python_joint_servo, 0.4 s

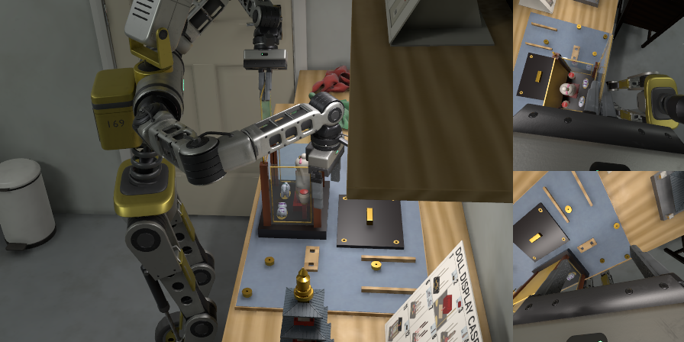R joints 119 68 -109 94 -79 97 -126, 434 -392 305, 0 0 -100, -49 -87 -1, 105. L joints 128 24 -103 108 141 -54 149, 326 -65 394, -12 -54 -83, -98 21 0, 3. Torso joints 466. Base. Camera 217 -1663 1186, 4 84 -54, 99 -8 -6
right.servo_j([2.074, 1.194, -1.908, 1.637, -1.381, 1.687, -2.202])
right.gripper.move(0.105)
left.servo_j([2.235, 0.421, -1.799, 1.883, 2.454, -0.935, 2.603])
left.gripper.move(0.003)
torso.move(0.466)
base.move(0.000, 0.000, 0.000)

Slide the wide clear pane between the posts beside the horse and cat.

right.servo_j([2.074, 1.192, -1.907, 1.633, -1.381, 1.688, -2.203])
left.servo_j([2.185, 0.411, -1.887, 1.957, 2.380, -0.804, 2.601])
left.gripper.move(0.000)
